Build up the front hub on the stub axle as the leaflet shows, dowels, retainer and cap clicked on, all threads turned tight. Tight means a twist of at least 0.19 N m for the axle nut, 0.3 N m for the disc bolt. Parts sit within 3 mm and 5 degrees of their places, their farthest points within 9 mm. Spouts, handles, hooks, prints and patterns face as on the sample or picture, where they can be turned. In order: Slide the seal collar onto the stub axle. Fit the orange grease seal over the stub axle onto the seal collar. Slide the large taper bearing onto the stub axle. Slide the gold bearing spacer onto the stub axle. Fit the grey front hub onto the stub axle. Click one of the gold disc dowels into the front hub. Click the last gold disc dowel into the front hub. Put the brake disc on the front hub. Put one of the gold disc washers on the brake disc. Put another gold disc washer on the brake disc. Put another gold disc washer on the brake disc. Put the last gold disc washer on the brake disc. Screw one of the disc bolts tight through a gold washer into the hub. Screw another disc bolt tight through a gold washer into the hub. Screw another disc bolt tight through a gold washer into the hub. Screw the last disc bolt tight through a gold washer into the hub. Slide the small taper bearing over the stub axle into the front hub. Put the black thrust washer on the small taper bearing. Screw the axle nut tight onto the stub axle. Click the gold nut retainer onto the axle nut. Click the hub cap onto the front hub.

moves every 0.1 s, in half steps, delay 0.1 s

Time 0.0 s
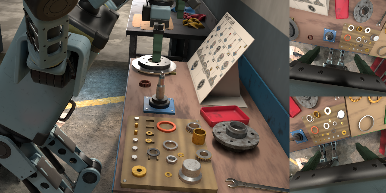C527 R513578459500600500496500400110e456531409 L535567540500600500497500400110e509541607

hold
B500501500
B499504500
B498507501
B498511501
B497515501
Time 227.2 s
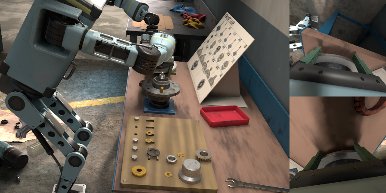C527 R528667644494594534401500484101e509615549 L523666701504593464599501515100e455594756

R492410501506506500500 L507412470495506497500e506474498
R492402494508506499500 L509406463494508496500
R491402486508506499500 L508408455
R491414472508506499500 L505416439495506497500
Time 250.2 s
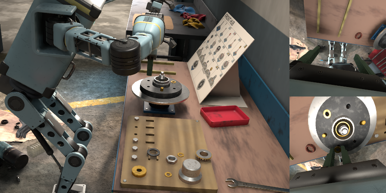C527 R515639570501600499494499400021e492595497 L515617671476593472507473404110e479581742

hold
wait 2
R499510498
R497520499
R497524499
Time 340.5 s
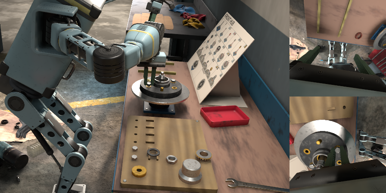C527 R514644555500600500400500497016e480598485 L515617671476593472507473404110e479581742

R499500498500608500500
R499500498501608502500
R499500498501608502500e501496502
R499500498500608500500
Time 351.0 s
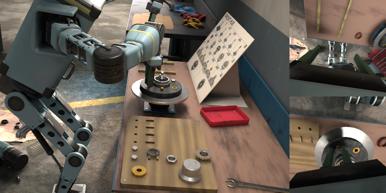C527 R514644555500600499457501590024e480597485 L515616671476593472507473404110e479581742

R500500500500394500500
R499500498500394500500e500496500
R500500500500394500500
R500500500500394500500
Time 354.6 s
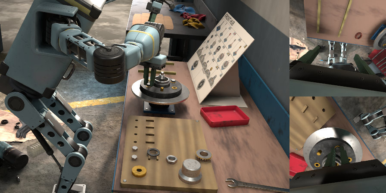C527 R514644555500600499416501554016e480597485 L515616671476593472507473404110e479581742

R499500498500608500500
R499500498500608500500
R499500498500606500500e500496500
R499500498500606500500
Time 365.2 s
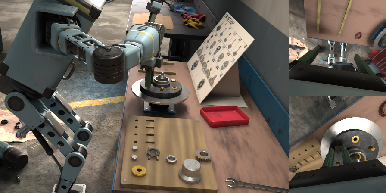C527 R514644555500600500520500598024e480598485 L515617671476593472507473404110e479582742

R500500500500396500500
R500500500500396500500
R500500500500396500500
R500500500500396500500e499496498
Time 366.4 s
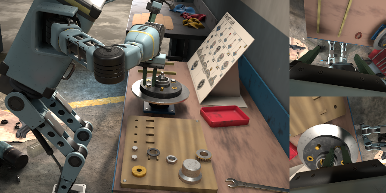C527 R514644555500600499401500512024e480598486 L515617671476593472507473404110e479581742

hold
hold
R500500500500516500500
R500500500500544500500e500494500
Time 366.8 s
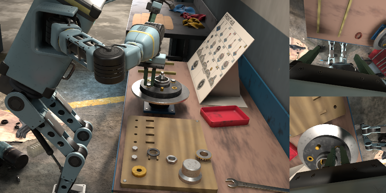C527 R514644555500600499401500514016e480598486 L515617671476593472507473404110e479581742

R500500500500564500500
R500500500500572500500
R500500500500558500500
R502500499500530500500
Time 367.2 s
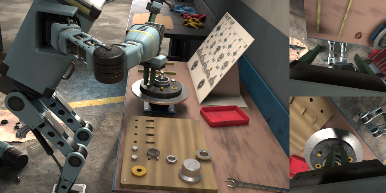C527 R514644555500600500416500555017e480598485 L515617671476593472507473404110e479582742

hold
R503500497
hold
R503500497500504500510
R503500497500504500508
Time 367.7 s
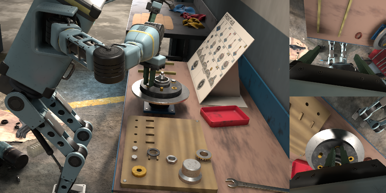C527 R514644555500600500420500560016e480598485 L515617671476593472507473404110e479582742

hold
hold
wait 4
R500502500
hold
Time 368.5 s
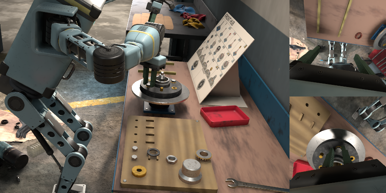C527 R514644555500600500421500562024e480598485 L515617671476593472507473404110e479582742

hold
hold
R499480498500492500500
R497462492500482500507
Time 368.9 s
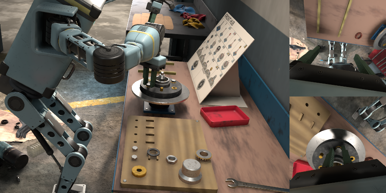C527 R514644555500600499421500561024e480598485 L515617671476593472507473404110e479582742

R495468472500472500500
R495484453499466498500
R494498443500464500500
R491506442500464500500
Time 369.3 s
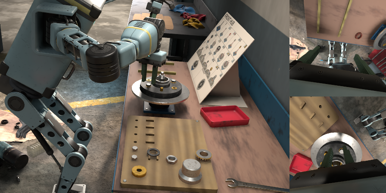C527 R514639547501600499409501542031e476596482 L515617671476593472507473404110e479582742

R491512440500464500500
R492516437500464500500e441496469
R493518435500462500500
R492518433500462500500
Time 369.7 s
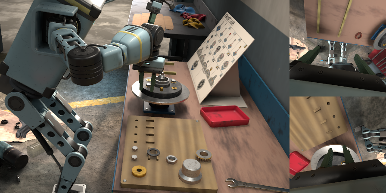C527 R512641534500600500401500516031e464596475 L515616671476593472507473404110e478581743

R491518435500462500500
R491516435500462500500
R491516435498462501500
R491518435500464500500
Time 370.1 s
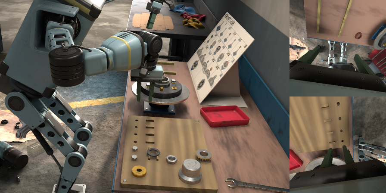C527 R510645520500600500401500487031e451595471 L515617671476593472507473404110e478581743

R491518435500464500500
R491516435500462500500
R491516435500462500500
R493518435499462498500
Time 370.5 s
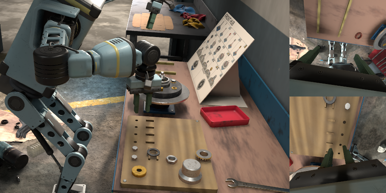C527 R508649506500600500408500460031e441595468 L515617671476593472507473404110e478581743

R491518435500462500500
R491516435498462501500
R491516435498462501500
R492518437500462500500
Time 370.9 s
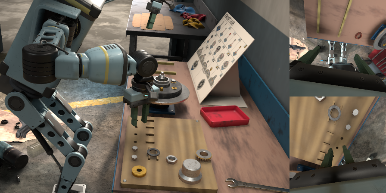C527 R506653491499600500424499435031e433593468 L515617671476593472507473404110e478581743

R492516437500464500500
R493516441499466498500
R495512453499472498500e487502498
R496508468500480500500e496504499
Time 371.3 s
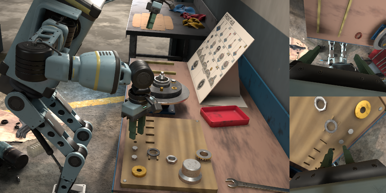C527 R505657478500600500443500418031e428592468 L515617671476593472507473404110e478581743

R498504482e500502500
Re497500499
hold
hold
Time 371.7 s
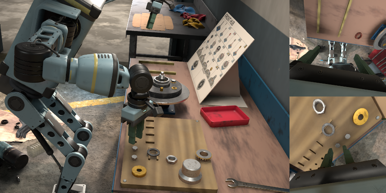C527 R504658475500600500449500414031e427593468 L515616671476593472507473404110e479581742

hold
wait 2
R500512500500492500496
R500526500500484500500
R500534500500484500500
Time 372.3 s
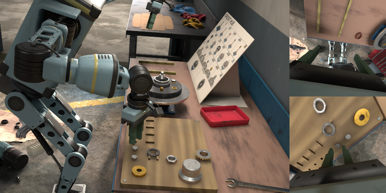C527 R504659475500600500452500412027e427593468 L515617671476593472507473404110e479581742

R501534502500488500500
R501526502
R500518500
hold
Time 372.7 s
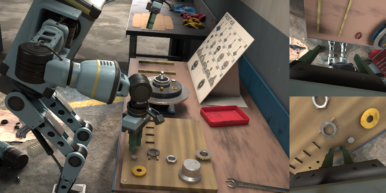C527 R504666475499600500458500409027e429593468 L515617671476593472507473404110e479581742

hold
R500500500500500500473
hold
hold
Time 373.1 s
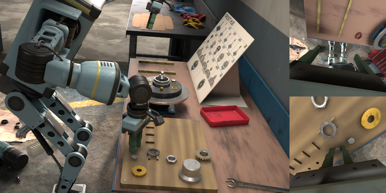C527 R504667475499600500458500409019e429593468 L515617671476593472507473404110e479581742

hold
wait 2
R500480500
R501460502500496500500
R501444510500486500500
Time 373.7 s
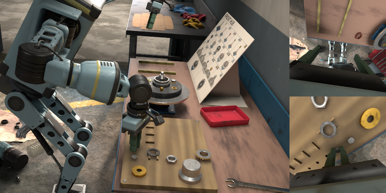C527 R504665475499600500458500409016e429593468 L515617671476593472507473404110e479581742

R503440522500478500500
R505454547500470500500
R508470569500464500500
R509476579500464500500
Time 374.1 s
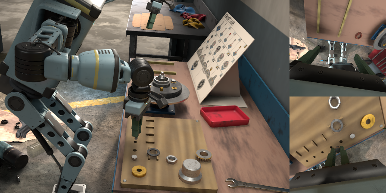C527 R505654481500600500473500404016e428592468 L515617671476593472507473404110e479581742

R510476581500464500500
R511476583500464500500
R509478583500464500500
R509478583500464500500
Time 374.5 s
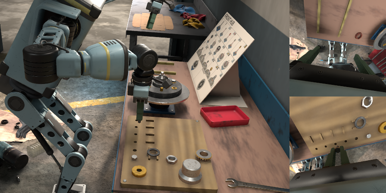C527 R507648498500600499501499400016e435594468 L515617671476593472507473404110e479581742

R508476582501464502500
R510476581501464502500e560500510
R511476583502464499500
R511476583502462499500
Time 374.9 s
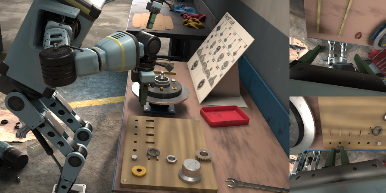C527 R509643516500600499528499404016e447595470 L515617671476593472507473404110e479581742

R509478583500462500500
R510476581500464500500
R510476581500464500500
R508480573500466500500e563490532
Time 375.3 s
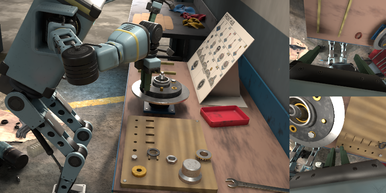C527 R511638534501600499554499416016e462595475 L515617671476593472507473404110e479581742

R508486567500466500500
R508488575500466500500
R510492587503466501500
R510498587503468501500
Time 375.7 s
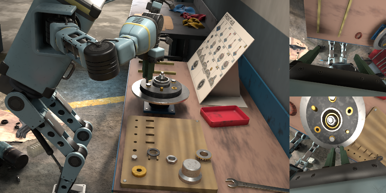C527 R513634550501600499574499433016e477594483 L515616671476593472507473404110e479581742

R509506577500470500500
R508510561499476498500
R505512547502484499500e530500534
R503508527
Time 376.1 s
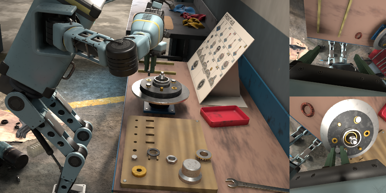C527 R515635567501600499587499451016e490595495 L515617671476593472507473404110e479581742

R501502508500498500500
hold
hold
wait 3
R499510498
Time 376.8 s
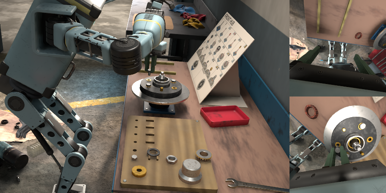C527 R515636571501600499589499454016e492594497 L515617671476593472507473404110e479581742

R497522499
R497528499
R500526500
R500524500
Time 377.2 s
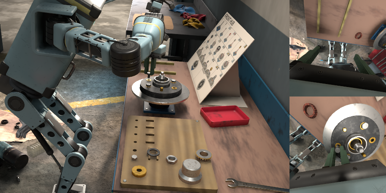C527 R514640571500600499589499454016e492597497 L515617671476593472507473404110e479581742

R500520500
R500514500
hold
hold
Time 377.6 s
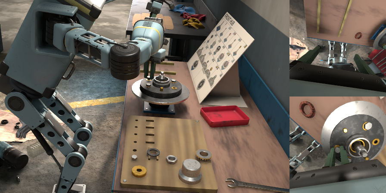C527 R514643570501600499589499454016e492598497 L515616671476593472507473404110e479581742

hold
R500504500500542500500
R500504500500586500500
R500504500500602500500e500498500
R500504500500602500500
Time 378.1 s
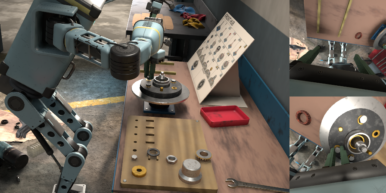C527 R514643570501600499570499429016e492599497 L515617671476593472507473404110e479581742

R500504500500602500500
R500504500500604500500
R500504500500604500500
R500504500500602500500e499496498
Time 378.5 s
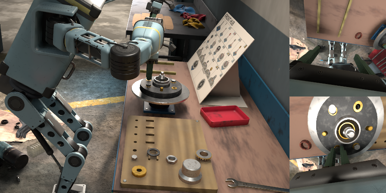C527 R514643570501600499501499400016e492599497 L515617671476593472507473404110e479581742

R500504500500602500500
R500502500500604500500
R499502498500604500500
R499502498500604500500
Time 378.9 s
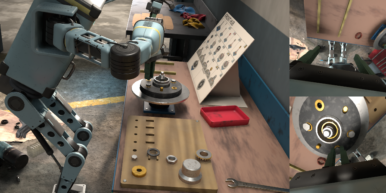C527 R514643570500600499431500427016e492598497 L515617671476593472507473404110e479581742

R499502498500602500500e500496500
R499502498500602500500
R499502498500602500500
R497502499500602500500
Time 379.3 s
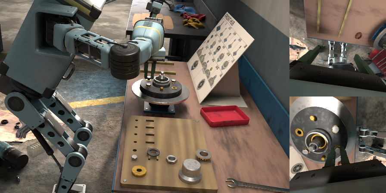C527 R515643570500600500400500496016e492598496 L515617671476593472507473404110e479582742

R497502499500602500500
R497502499500602500500e497496497
R497502499500602500500
R497502499500602500500
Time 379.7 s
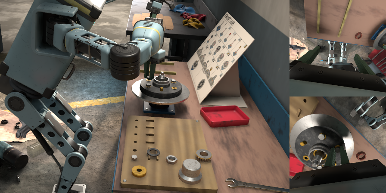C527 R515643570501600500425500567016e491598496 L515617671476593472507473404110e479581742

R497502499500602500500
R497500499500602500500
R497500499501602502500e499496498
R497500499501602502500
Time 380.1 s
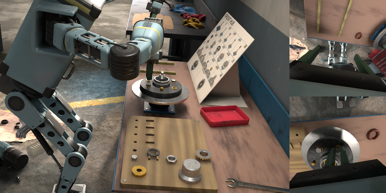C527 R515644570501600500493500600016e491599496 L515617671476593472507473404110e479581742

R497500499500602500500
R497500499500602500500
R497500499500602500500e499496498
R497500499500602500500
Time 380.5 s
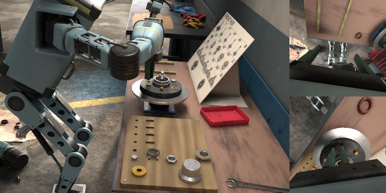C527 R515644570501600500564500577016e491599496 L515617671476593472507473404110e479581742

R497500499501602502500
R497500499501596502500
R497500499500560500500
hold
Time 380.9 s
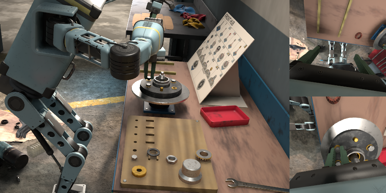C527 R515644570501600500599499512016e491599496 L515617671476593472507473404110e479582742

hold
R497500499500500500500
hold
R497500499500500500510
R497500499500500500508
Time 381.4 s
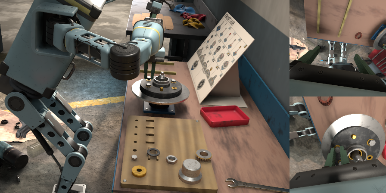C527 R515644570501600500600499503016e491599496 L515617671476593472507473404110e479582742

hold
hold
R500500500500492500500
R500500500500454500500e501494502
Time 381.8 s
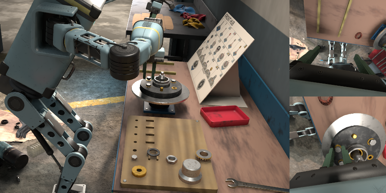C527 R514644570501600500600499502024e491599496 L515617671476593472507473404110e479582742

R500500500500414500500
R502498499500398500500
R502500499500394500500
R500500500500394500500e500496500
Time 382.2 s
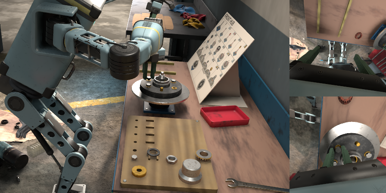C527 R514644570501600500585499553024e491598496 L515617671476593472507473404110e479582742

R500500500500394500500
R500500500500394500500
R500500500500394500500
R500500500500394500500e500498500
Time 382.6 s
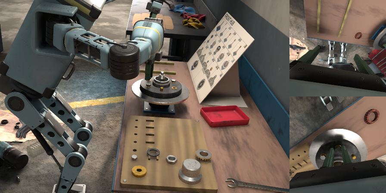C527 R514644570500600500521500598024e491598496 L515617671476593472507473404110e479582742

R500500500500392500500
R500500500500392500500
R500500500500394500500
R500500500502394499500e497496497
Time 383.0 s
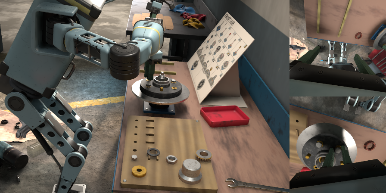C527 R514644570500600499443501582024e491599496 L515617671476593472507473404110e479581742

R500500500502394499500
R500500500500394500500
R498502501500394500500
R500500500500394500500
